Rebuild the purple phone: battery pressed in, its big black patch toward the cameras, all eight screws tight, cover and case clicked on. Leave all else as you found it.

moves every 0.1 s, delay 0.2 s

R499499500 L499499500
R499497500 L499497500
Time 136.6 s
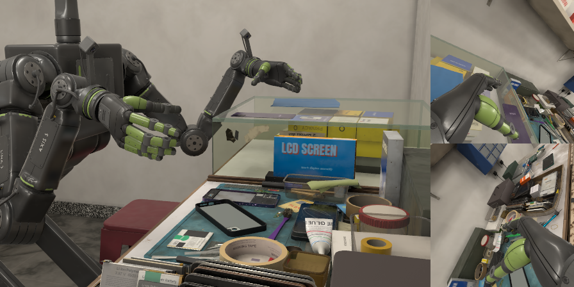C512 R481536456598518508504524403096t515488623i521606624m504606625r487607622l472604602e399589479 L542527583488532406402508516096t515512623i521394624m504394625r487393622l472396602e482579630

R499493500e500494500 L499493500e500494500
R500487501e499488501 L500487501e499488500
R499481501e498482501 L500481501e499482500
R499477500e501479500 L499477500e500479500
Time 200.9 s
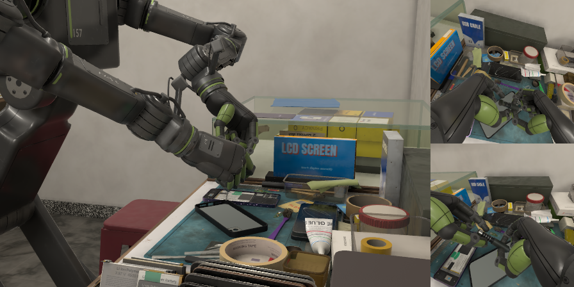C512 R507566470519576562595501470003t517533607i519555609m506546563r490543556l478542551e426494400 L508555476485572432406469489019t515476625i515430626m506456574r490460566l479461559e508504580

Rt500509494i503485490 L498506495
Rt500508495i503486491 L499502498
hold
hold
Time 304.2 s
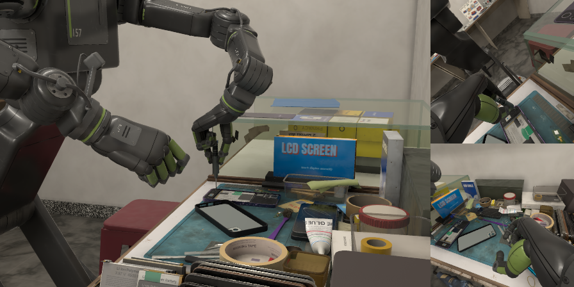C512 R476554442519577561595500470016t517525607i517569608m506544574r490540566l479539559e385477395 L499566515501600507585502447002t517466624i516444626m506455562r490456556l480462554e510494564

L499501502500520500500
L499501502500517499500
L500501502500510500500
hold
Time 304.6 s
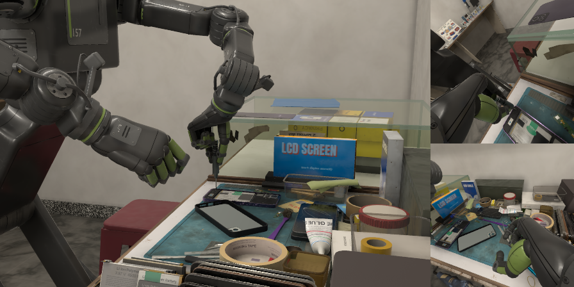C512 R476554442519577561595500470016t517525607i517569608m506544574r490540566l479539559e385477395 L499566515503600506565502424002t517466624i516444626m506455562r490456556l480462554e509492560

hold
hold
hold
hold
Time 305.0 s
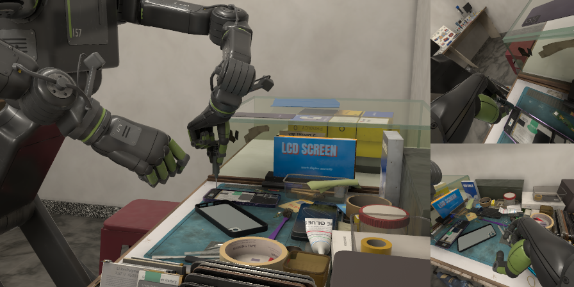C512 R476554442519577561595500470016t517525607i517569608m506544574r490540566l479539559e385477395 L499566515504600506561502421002t517466624i516444626m506455562r490456556l480462554e509492559

hold
hold
hold
hold
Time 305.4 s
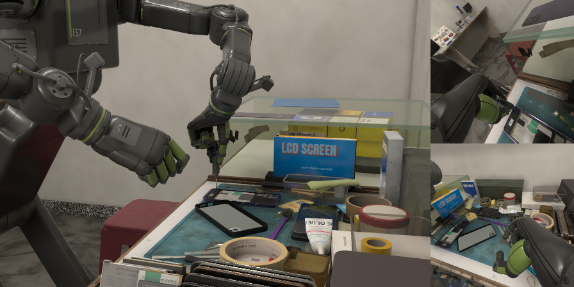C512 R476554442519577561595500470016t517525607i517569608m506544574r490540566l479539559e385477395 L499566515504600506561502421002t517466624i516444626m506455562r490456556l480462554e509492559

L499500501
hold
L499500501500502500500
L499500501500508500500
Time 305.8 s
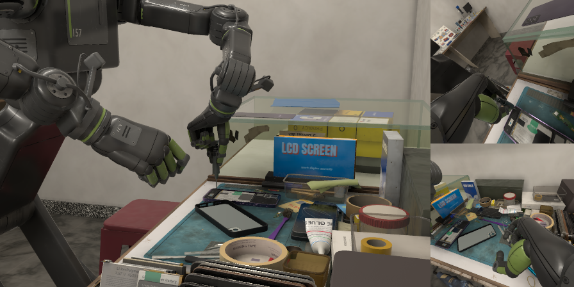C512 R476554442519577561595500470016t517525607i517569608m506544574r490540566l479539559e385477395 L499566515504600506561502421002t517466624i516444626m506455562r490456556l480462554e509492559

L499500502500514500500
L499500502500518500500
L499500502500521500500
L499500502500523500500
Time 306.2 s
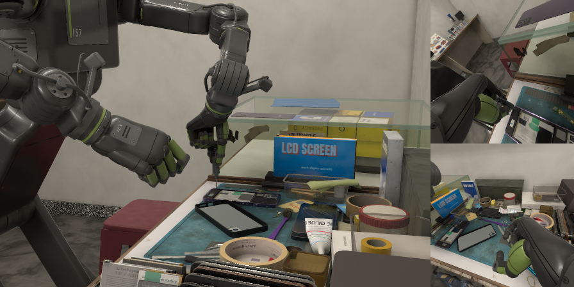C512 R476554442519577561595500470016t517525607i517569608m506544574r490540566l479539559e385477395 L499566515505600505546503411002t517466624i516444626m506455562r490456556l480462554e508491557

L499500502500522500500
L499500502500522500500
L500500502500522500500
L500500502500523500500
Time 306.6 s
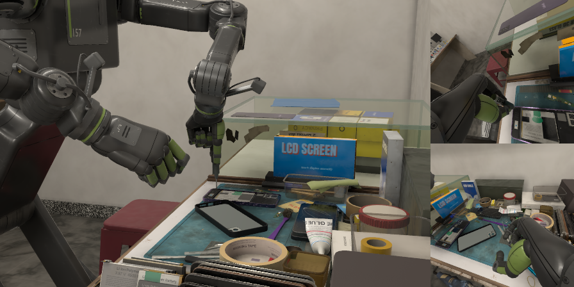C512 R476554442519577561595500470016t517525607i517569608m506544574r490540566l479539559e385477395 L499566516506600504519503402002t517466624i516444626m506455562r490456556l480462554e508489555

L499500502500522500500
L499500501500522500500
L500500502500522500500
L500500502500522500500
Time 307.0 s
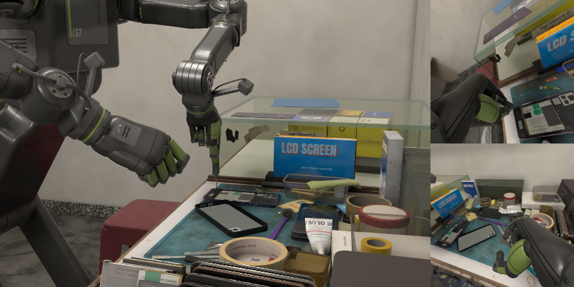C512 R476554442519577561595500470016t517525607i517569608m506544574r490540566l479539559e385477395 L499566516507600501481503402002t517466624i516444626m506455562r490456556l480462554e508486553

L500500502500522500500
L500500502500519500500
L500500502500515500500
hold
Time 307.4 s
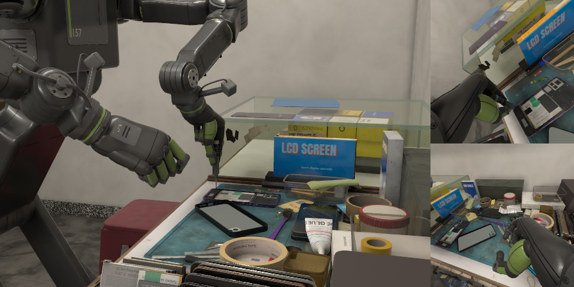C512 R476554442519577561595500470016t517525607i517569608m506544574r490540566l479539559e385477395 L499566516507600499452503412002t517466624i516444626m506455562r490456556l480462554e509482553

hold
L500500501500500500500
hold
hold
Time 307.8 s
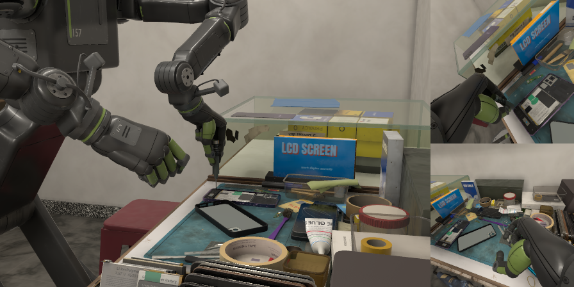C512 R476554442519577561595500470016t517525607i517569608m506544574r490540566l479539559e385477395 L499566516507600499446503416002t517466624i516444626m506455562r490456556l480462554e509482553

hold
hold
hold
hold
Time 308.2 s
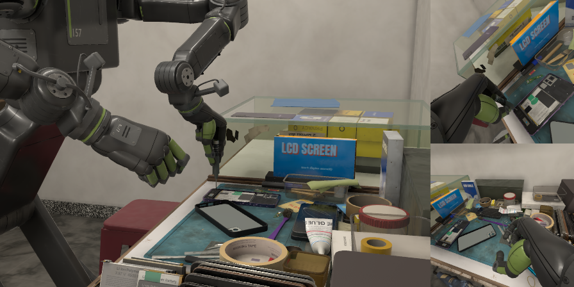C512 R476554442519577561595500470016t517525607i517569608m506544574r490540566l479539559e385477395 L499566516507600499446503416002t517466624i516444626m506455562r490456556l480462554e509482553

hold
L499498502
L499495502
L500493501
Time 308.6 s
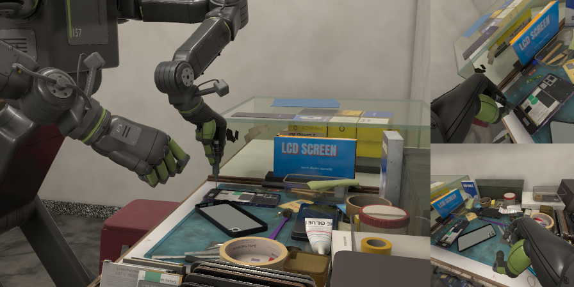C512 R476554442519577561595500470016t517525607i517569608m506544574r490540566l479539559e385477395 L499566516507600499446503416002t517466624i516444626m506455562r490456556l480462554e509482553

L500493501500498500500
L499495501500492500500
L499497500499485500500
L499498500499475500500
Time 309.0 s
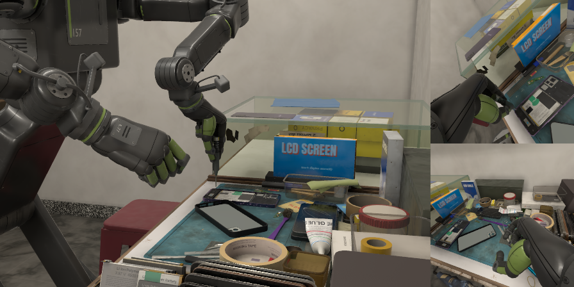C512 R476554442519577561595500470016t517525607i517569608m506544574r490540566l479539559e385477395 L500564516507600499450503413002t517466624i516444626m506455562r490456556l480462554e509481554

L499498500500466500500
L498498500500457500500
L498498500500450500500
L499499500500446500500
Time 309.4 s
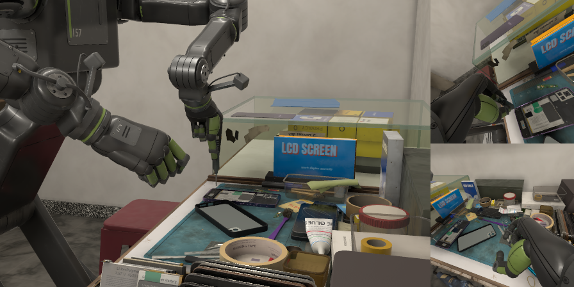C512 R476554442519577561595500470016t517525607i517569608m506544574r490540566l479539559e385477395 L499563516507600501487502401002t517466624i516444626m506455562r490456556l480462554e509484554

L500499500500445500500
L500500499500446500500
L500500499499446500500e504507525
L500500500499446500500
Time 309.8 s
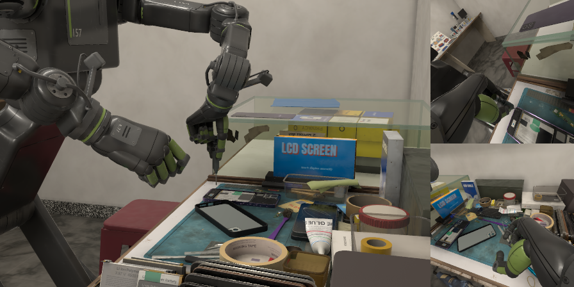C512 R476554442519577561595500470016t517525607i517569608m506544574r490540566l479539559e385477395 L499563515503600507570503429002t517466624i516444626m506455562r490456556l480462554e509491561

L501500501500447500500
L501501501500453500500
L500501501500462499500
L500500500499471499500
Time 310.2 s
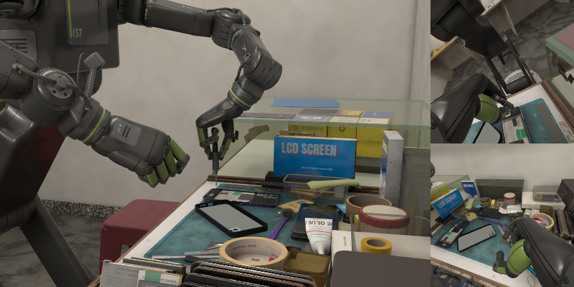C512 R476554443519577561595500470016t517525607i517569608m506544574r490540566l479539559e385477395 L499564515497600507600503498002t517466624i516444626m506455562r490456556l480462554e511494576

L500499500499479500500
L499499501500490500500
L499499502500497500500
hold
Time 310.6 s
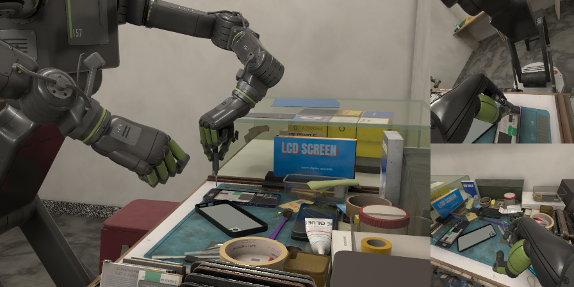C512 R476554443519577561595500470016t517525607i517569608m506544574r490540566l479539559e385477395 L499564514496600506595502530002t517466624i516444626m506455562r490456556l480462554e510494584

hold
L499501501
L500503501
L500504501
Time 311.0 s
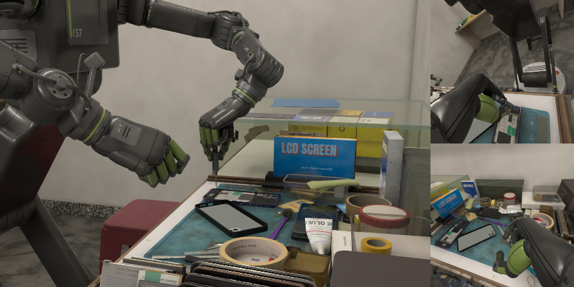C512 R476554442519577561595500470016t517525607i517569608m506544574r490540566l479539559e385477395 L499564514496600506595502530002t517466624i516444626m506455562r490456556l480462554e510494584

L499503501
L499501501
L500501501
hold
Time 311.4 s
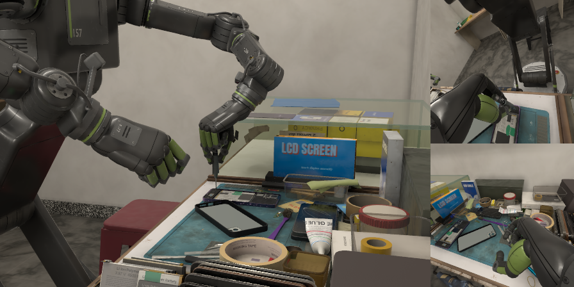C512 R476554443519577561595500470016t517525607i517569608m506544574r490540566l479539559e385477395 L499566514496600506595502530002t517466624i516444626m506455562r490456556l480462554e510495584

L499501502
hold
hold
hold
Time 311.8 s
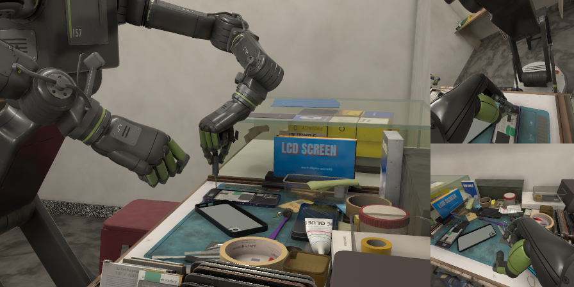C512 R476554442519577561595500470016t517525607i517569608m506544574r490540566l479539559e385477395 L499566514496600506595502530002t517466624i516444626m506455562r490456556l480462554e510496584

L499501501500506500500
L499501501500513500500
L499501501500518500500
L499501502500521500500
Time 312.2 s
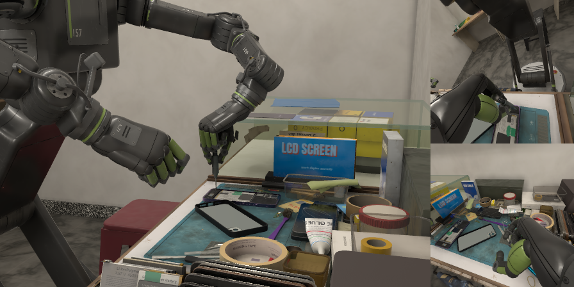C512 R476554443519577561595500470016t517525607i517569608m506544574r490540566l479539559e385477395 L499566514496600506598502521002t517466624i516444626m506455562r490456556l480462554e510496581

L499501502500523500500
L499501502500523500500
L499501502500523500500
L499501502500522500500
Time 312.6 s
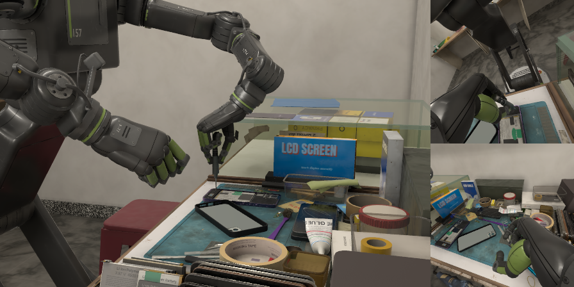C512 R476554442519577561595500470016t517525607i517569608m506544574r490540566l479539559e385477395 L499566514498600507600503493002t517466624i516444626m506455562r490456556l480462554e510495575

L499501502500522500500
L499501503500522500500
L499501502500523500500
L499501502500523499500
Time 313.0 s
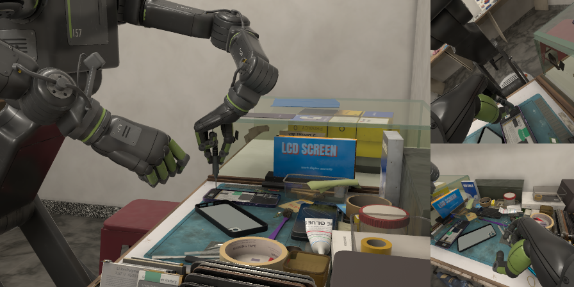C512 R476554442519577561595500470016t517525607i517569608m506544574r490540566l479539559e385477395 L499566515500600507591503458002t517466624i516444626m506455562r490456556l480462554e510494566

L499501502500523499500
L499501502500522500500
L499501502500520500500
L500501502500516500500
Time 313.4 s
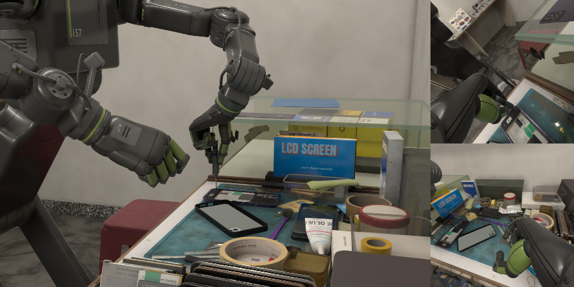C512 R476554442519577561595500470016t517525607i517569608m506544574r490540566l479539559e385477395 L499566515503600506572502431002t517466624i516444626m506455562r490456556l480462554e509493561

L500501502500510500500
hold
hold
hold
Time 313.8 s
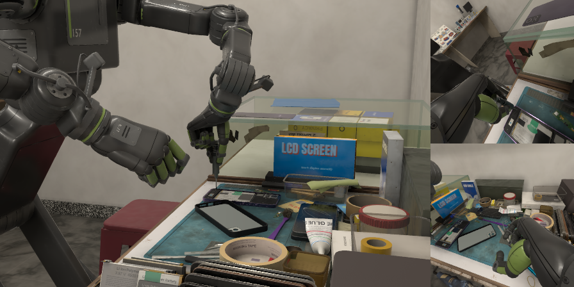C512 R476554442519577561595500470016t517525607i517569608m506544574r490540566l479539559e385477395 L499566515504600506561502421002t517466624i516444626m506455562r490456556l480462554e509492559

hold
hold
hold
L499501501500506500500
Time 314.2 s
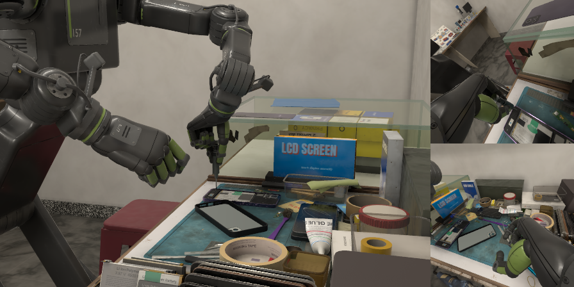C512 R476554442519577561595500470016t517525607i517569608m506544574r490540566l479539559e385477395 L499566515504600506561502421002t517466624i516444626m506455562r490456556l480462554e509492559

L499501502500513500500
L499501502500518500500
L499500502500521500500
L499500502500522500500
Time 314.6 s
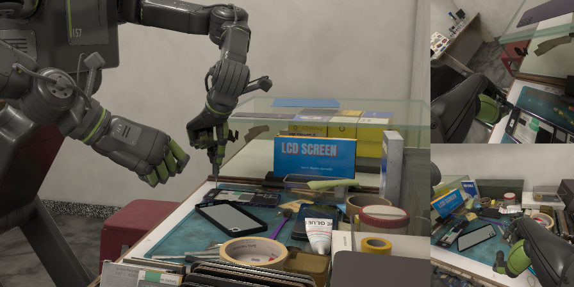C512 R476554442519577561595500470016t517525607i517569608m506544574r490540566l479539559e385477395 L499566515505600505547502412002t517466624i516444626m506455562r490456556l480462554e508491557

L499500502500523500500
L500500502500523500500
L500500502500523500500
L499500502500522500500
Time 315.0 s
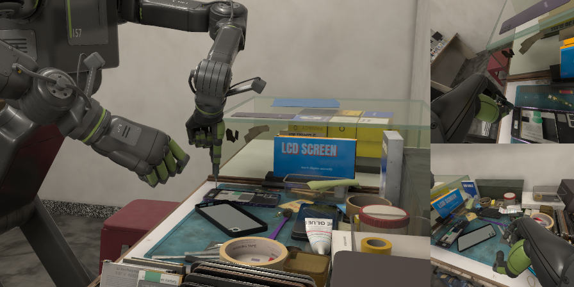C512 R476554442519577561595500470016t517525607i517569608m506544574r490540566l479539559e385477395 L499566516506600503516502401002t517466624i516444626m506455562r490456556l480462554e508489555

L499500502500522500500
L500500502500522500500
L500500502500522500500
L500500502500522500500
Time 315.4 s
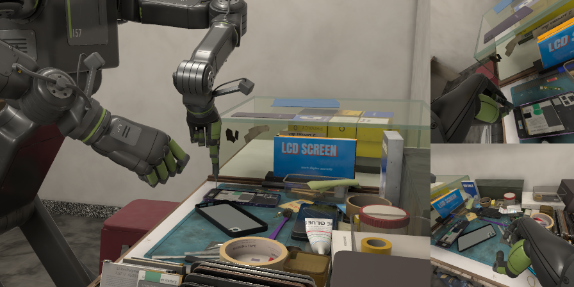C512 R476554442519577561595500470016t517525607i517569608m506544574r490540566l479539559e385477395 L499566516507600501483502402002t517466624i516444626m506455562r490456556l480462554e508486554

L500500502500522500500
L500500502500519500500
L500500502500516500500
L499500501500509500500
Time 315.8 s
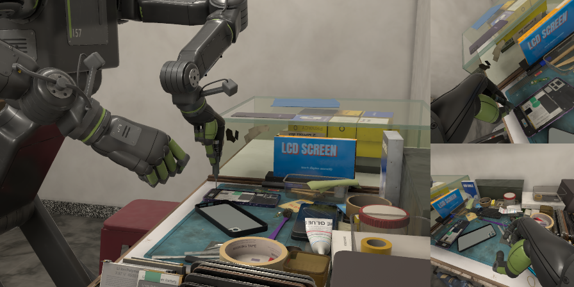C512 R476554442519577561595500470016t517525607i517569608m506544574r490540566l479539559e385477395 L499566516507600499456502410002t517466624i516444626m506455562r490456556l480462554e509483554

hold
hold
hold
hold
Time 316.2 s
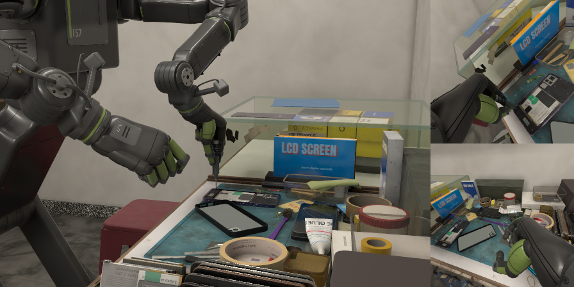C512 R476554442519577561595500470016t517525607i517569608m506544574r490540566l479539559e385477395 L499566516507600498446502416002t517466624i516444626m506455562r490456556l480462554e509482554

hold
hold
L500500501500500500500
hold
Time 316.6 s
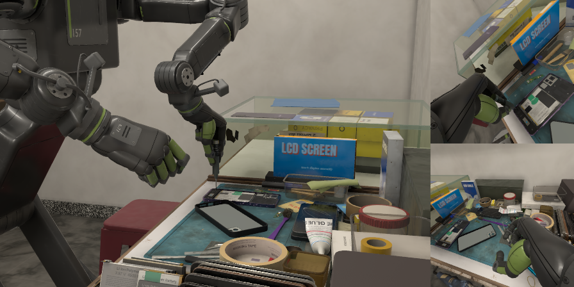C512 R476554442519577561595500470016t517525607i517569608m506544574r490540566l479539559e385477395 L499566516507600498446502416002t517466624i516444626m506455562r490456556l480462554e509482554

hold
hold
L499498502
L499496502
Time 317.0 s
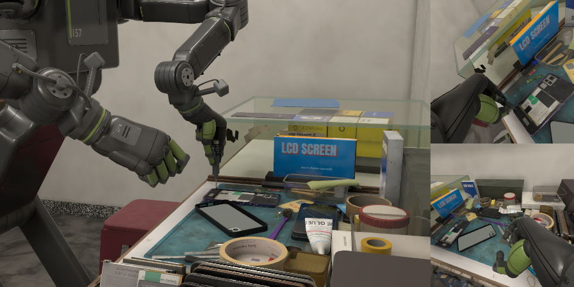C512 R476554442519577561595500470016t517525607i517569608m506544574r490540566l479539559e385477395 L499566516507600498446502416002t517466624i516444626m506455562r490456556l480462554e509482554

L500493501
L500492501500498500500
L499495501500492500500
L498498500500484500500
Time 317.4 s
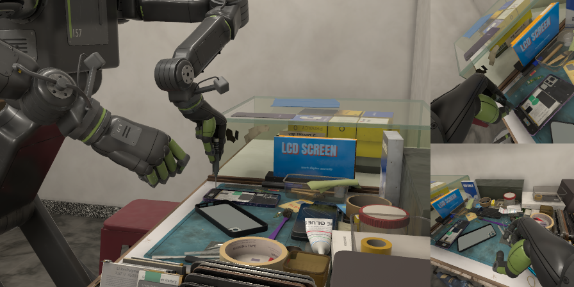C512 R476554442519577561595500470016t517525607i517569608m506544574r490540566l479539559e385477395 L500564516507600499446503416002t517466624i516444626m506455562r490456556l480462554e509481554

L498498500500475500500
L499498500500466500500e499508499
L499499500500457500500
L499498499500450499500
